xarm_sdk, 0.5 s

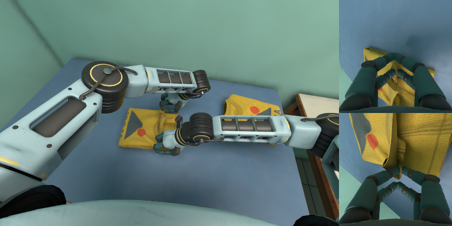R 319 64 53, -1 58 -82, 0 -82 -58, 0, tips 18 2 128, 19 17 129, -19 7 128, -19 -2 128. L 514 66 56, 9 58 -81, 6 -82 -57, 0, tips 19 1 131, 19 -7 132, -19 -6 129, -19 10 128. Base. Head 6 56. Camera 125 6 589, 55 5 -83, 10 -100 0
right.set_servo_cartesian([318.6, 64.0, 53.1, -144.6, 0.2, 0.4])
right.set_gripper_position(0)
right.move_thumb(18.3, 2.1, 127.6)
right.move_index(18.6, 16.7, 128.6)
right.move_middle(-18.6, 7.5, 128.3)
right.move_ring(-18.6, -1.7, 128.0)
left.set_servo_cartesian([514.4, 65.9, 56.1, -144.9, -6.1, 0.0])
left.set_gripper_position(0)
left.move_thumb(18.9, 1.3, 131.0)
left.move_index(18.6, -7.3, 132.4)
left.move_middle(-18.6, -6.0, 128.5)
left.move_ring(-18.6, 10.2, 127.7)
base.move(0.0, 0.0, 0.0)
head.move(5.6, 56.1)

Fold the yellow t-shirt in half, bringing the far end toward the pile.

right.set_servo_cartesian([318.9, 76.0, 77.9, -146.5, 0.1, 0.3])
right.move_thumb(18.2, 25.6, 109.7)
right.move_index(18.6, -21.7, 102.7)
right.move_middle(-18.6, -28.7, 98.8)
right.move_ring(-18.6, 33.6, 96.2)
left.set_servo_cartesian([514.5, 78.7, 79.5, -146.4, -5.6, 0.1])
left.move_thumb(18.9, -29.5, 106.5)
left.move_index(18.6, 37.2, 91.8)
left.move_middle(-18.6, 29.5, 99.1)
left.move_ring(-18.6, -24.7, 101.2)
base.move(0.0, -0.1, 0.0)
